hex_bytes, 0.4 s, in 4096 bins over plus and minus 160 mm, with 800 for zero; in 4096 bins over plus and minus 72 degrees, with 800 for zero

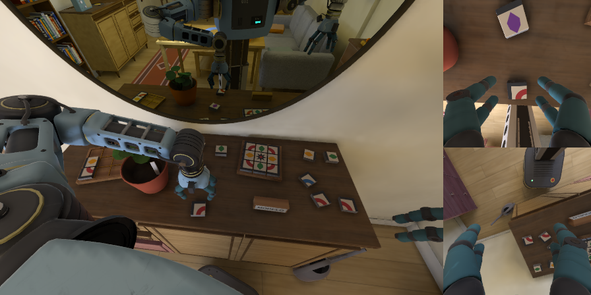R 410 357 68, 0 100 0, -90 0 44, 112, tips 19 -66 131, 19 66 131, -19 66 131, -19 -66 131. L -77 516 250, -1 100 2, 100 1 -5, 64, tips 19 40 131, 19 -40 131, -19 -40 131, -19 40 131. Base. Head 26 50. Camera 588, 0 77 64, 100 0 0

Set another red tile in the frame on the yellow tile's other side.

80080080080080080000080080080080080080080080080080080080075C7FA88D7FD8027DD6BF800800800800800800800800800800800800800800800800800
